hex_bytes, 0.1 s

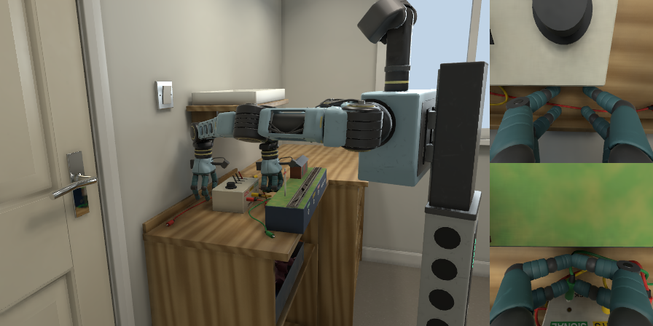R 92 389 1232, 8 100 -3, -32 0 -95, 0, tips 19 -4 109, 19 5 110, -19 10 107, -19 -11 107. L -148 372 1198, 0 100 0, -32 0 -95, 30, tips 19 23 131, 19 -23 131, -19 -23 131, -19 23 131. Base. Camera 418, -1 21 98, 100 3 0

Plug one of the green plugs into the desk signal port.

7F07F48028068027B9FFF8008008008008008008008008008008008008077CB80083A808800B9C800800800800800800800800800800800800800800800
